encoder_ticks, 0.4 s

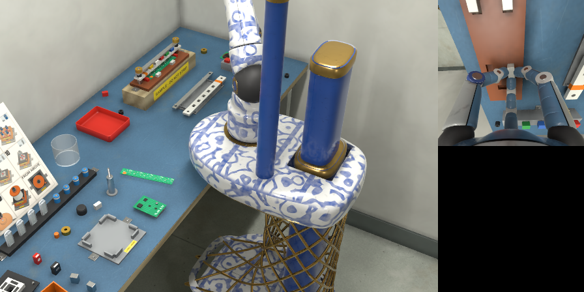R joints 45 42 -21 121 37 25 -62, 237 -334 29, 1 4 -100, 84 -55 -1, 8, tips 0 -13 145, 11 7 146, -9 6 146. Torso joints 579. Base. Camera -530 1265 1275, 37 -67 -64, -87 -48 0
2560,2527,1812,3421,2471,2338,1338,8,0,-13,145,11,7,146,-9,6,146,579,0,0,2048

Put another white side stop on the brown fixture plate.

2564,2530,1815,3421,2473,2334,1335,0,0,-11,144,7,5,144,-6,5,145,579,0,0,2048
